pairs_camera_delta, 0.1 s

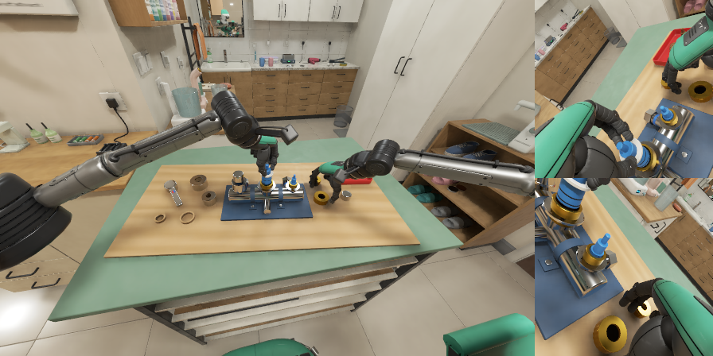R 180 44 578, -2 74 67, -51 -59 63, 67, tips 14 6 124, 24 88 126, 6 88 125, -10 40 66, -21 39 60. L -2 -24 504, 1 75 67, -42 61 -67, 17, tips 15 -32 123, 24 -66 125, 6 -63 124, -10 -42 56, -22 -42 51. Base. Head -11 36. Camera 1334, 2 -75 -67

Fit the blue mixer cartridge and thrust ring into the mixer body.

R: grip=-1 thumb thumb_x=+0 thumb_y=+0 thumb_z=+0 index index_x=+0 index_y=+0 index_z=+0 middle middle_x=+0 middle_y=+0 middle_z=+0 ring ring_x=+0 ring_y=+0 ring_z=-1 little little_x=+0 little_y=+0 little_z=-1 | L: position x=+0 y=+5 z=+3 rotation rx=+0.0 ry=+0.0 rz=-0.1 grip=-15 thumb thumb_x=+1 thumb_y=-14 thumb_z=-5 index index_x=-1 index_y=+9 index_z=-2 middle middle_x=+0 middle_y=+6 middle_z=-2 ring ring_x=+0 ring_y=+0 ring_z=+0 little little_x=+1 little_y=+1 little_z=+1
